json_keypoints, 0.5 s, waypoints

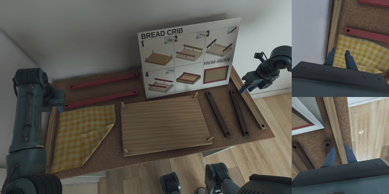R 472 -261 45, 0 0 -100, 2 -100 0, 32. L 519 574 101, 1 23 -97, -2 -97 -23, 31. Base. Camera 208 243 639, 48 -7 -88, -19 -98 -3
{"right": {"points": [471.4, -260.5, 165.3, 471.5, -234.7, 45.3, 472.3, -286.7, 45.3]}, "left": {"points": [517.8, 546.0, 217.4, 518.4, 548.9, 94.8, 519.4, 598.3, 106.5]}, "base": [0.0, 0.0, 0.000]}

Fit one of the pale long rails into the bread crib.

{"right": {"points": [471.2, -260.8, 136.8, 471.3, -235.0, 16.8, 472.3, -287.0, 16.9]}, "left": {"points": [509.8, 597.6, 192.1, 510.5, 600.5, 69.5, 511.4, 649.9, 81.2]}, "base": [0.2, -0.2, -0.001]}
